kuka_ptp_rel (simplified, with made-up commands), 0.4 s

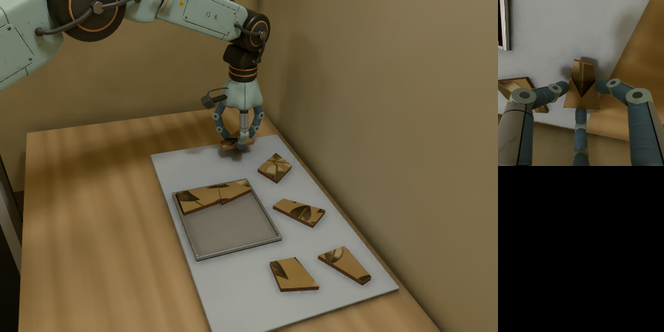R joints -17 52 53 -3 65 -54, 614 196 50, 0 1 -100, 31 95 1, 43, tips 0 -28 146, 27 16 146, -26 15 146. Torso joints 224. Base. Camera 218 -543 580, 40 70 -59, 88 -46 6

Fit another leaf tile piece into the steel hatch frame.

PTP_REL {A1 5.09, A2 -8.86, A3 15.12, A4 2.87, A5 -7.15, A6 -2.26}
GRIP(28.3)
